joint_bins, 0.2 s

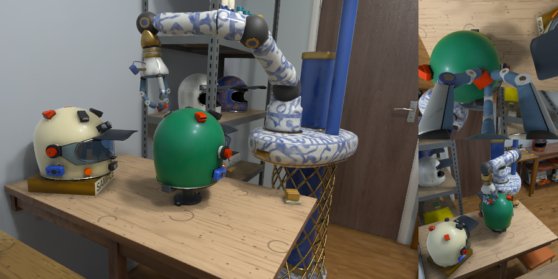R joints -17 58 -75 72 54 96 52, 554 -156 331, -10 10 -99, -21 -97 -8, 23, tips 0 -22 145, 13 7 143, -18 11 145. Torso joints 588. Base. Camera 1075 670 429, -66 -72 -21, -74 67 5

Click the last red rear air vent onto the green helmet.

128 128 128 128 128 128 128 15 128 128 129 128 128 128 128 128 128 128 128 128 128
